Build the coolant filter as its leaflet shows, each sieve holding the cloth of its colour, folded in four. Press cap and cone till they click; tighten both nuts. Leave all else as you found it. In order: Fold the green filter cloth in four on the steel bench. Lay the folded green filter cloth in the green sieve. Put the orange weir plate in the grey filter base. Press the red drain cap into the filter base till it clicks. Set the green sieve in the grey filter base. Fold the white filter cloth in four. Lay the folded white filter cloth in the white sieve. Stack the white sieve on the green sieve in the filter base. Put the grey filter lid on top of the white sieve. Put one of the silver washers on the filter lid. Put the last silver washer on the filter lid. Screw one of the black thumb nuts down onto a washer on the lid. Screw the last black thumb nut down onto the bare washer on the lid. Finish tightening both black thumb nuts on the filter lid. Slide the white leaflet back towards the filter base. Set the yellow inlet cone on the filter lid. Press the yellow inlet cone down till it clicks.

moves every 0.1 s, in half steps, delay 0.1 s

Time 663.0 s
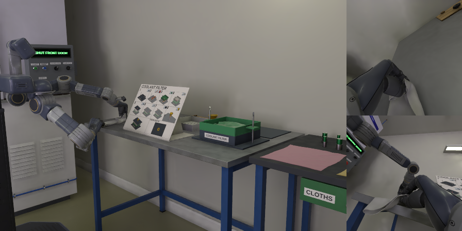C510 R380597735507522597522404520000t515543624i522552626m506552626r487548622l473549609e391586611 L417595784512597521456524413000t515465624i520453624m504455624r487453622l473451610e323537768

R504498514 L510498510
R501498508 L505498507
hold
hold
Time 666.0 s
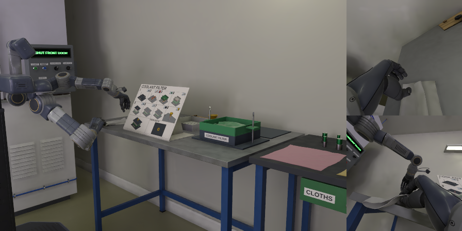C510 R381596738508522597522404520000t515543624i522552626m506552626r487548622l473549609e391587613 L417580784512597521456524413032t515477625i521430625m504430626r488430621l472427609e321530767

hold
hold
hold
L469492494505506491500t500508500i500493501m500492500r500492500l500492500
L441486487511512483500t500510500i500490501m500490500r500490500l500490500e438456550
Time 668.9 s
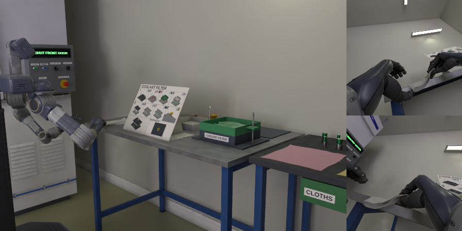C510 R381596738508522597521404520000t515543624i522552626m506552626r487548622l473549609e392587613 L349603752597518514484597484052t515486625i521419625m504420626r488420621l472418609e239587786

Le492508491
hold
hold
hold
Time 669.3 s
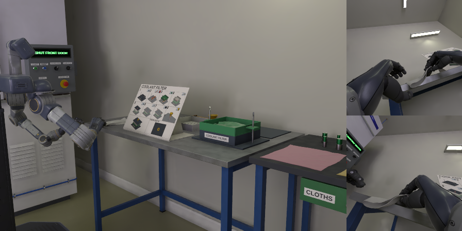C510 R381597738508522597522404520000t515543624i522552626m506552626r487548622l473549609e392587613 L349605751598517513485598486052t515486625i521419625m504420626r488420621l472418609e235593780

L512500504
L527500508
L531498509
L529498508
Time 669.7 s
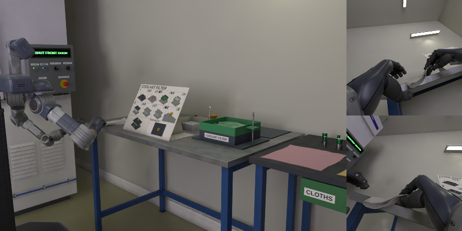C510 R381596738508522597521404520000t515543624i522552626m506552626r487548622l473549609e392587613 L353605753598517513485598486052t515486625i521419625m504420626r488420621l472418609e237594780

L529498508500500500500
L528498507
L523498506
L518500504e509510495
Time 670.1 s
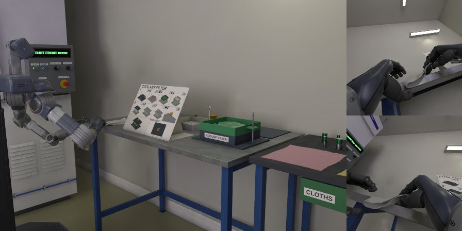C510 R381596738508522597521404520000t515543624i522552626m506552626r487548622l473549609e392587613 L359604755598517513484598486052t515486625i521419625m504420626r488420621l472418609e241596780

L514500501e508510493
L514498501
L516498502
L516500502
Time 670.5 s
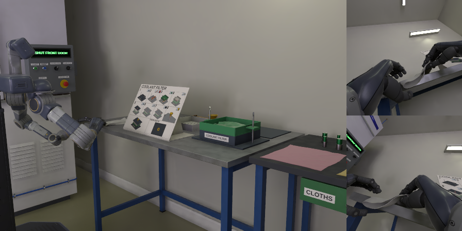C510 R381596738508522597521404520000t515543624i522552626m506552626r487548622l473549609e392587613 L363604755598517513484598486052t515486625i521419625m504420626r488420621l472418609e244598779

hold
L500498500
hold
hold
L498494499t500494500i500504500m500505500r500504500l500505500
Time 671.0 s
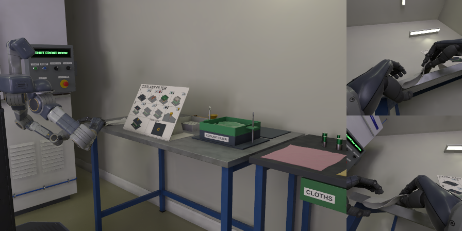C510 R381596738508522597521404520000t515543624i522552626m506552626r487548622l473549609e391587613 L365604756598517513484598486052t515486625i521419625m504420626r488420621l472418609e246599779

L498488499i500505500m500506500r500505500l500506500
L498486499t500494500i500505500l500506500
L497486498t500495500i500505500m500506500r500505500l500506500
L497486498t500495500i500505500m500506500r500505500l500506500
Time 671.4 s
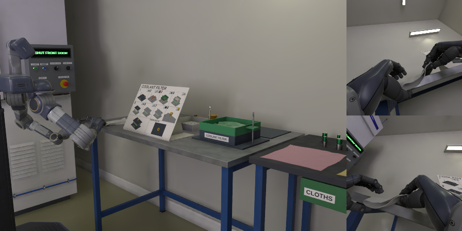C510 R381596738508522597521404520000t515543624i522552626m506552626r487548622l473549609e392587613 L365603756598518513484598486042t515481625i521424625m504425626r488424622l472423609e245598780

L497486498t500495500i500505500m500506500r500505500l500506500
L497490498t500495500i500505500m500506500r500505500l500505500
L495496496t500495500i500505500m500506500r500505500l500505500
L494498495t499495500i500505500m500506500r500505500l500505500
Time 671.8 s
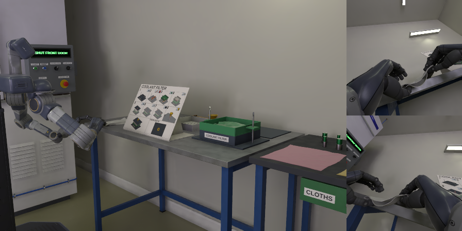C510 R381596738508522597521404520000t515543624i522552626m506552626r487548622l473549609e392587613 L365600755598518513484598486030t516476625i521430625m504432626r488430622l472430609e244598780

L494498495t499494500i500505500m500506500r500505500l500505500
L495498496t500494500i500505500m500506500r500505500l501505500
L495496496t500494500i500505500m500506500r500505500l501505500
L495496496t500494499i500505500m500506499r500505500l500505500
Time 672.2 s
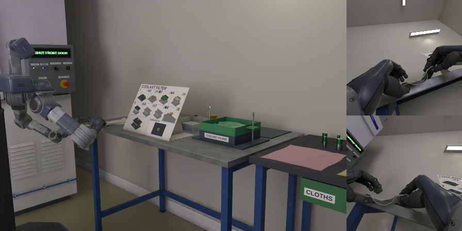C510 R381596738508522597521404520000t515543624i522552626m506552626r487548622l473549609e392587613 L364600754598518513484598486016t515469625i521436625m504440626r488436622l472436609e244597780

L495498496t500494499i500505500m500506499r500505500l500505500
L495498496t500495500i500505500m500506500r500505500l500505500
Lt500496500i500505500m500505500r500505500l500505500
Lt500496500i500506500m500505500r500505500l500505500
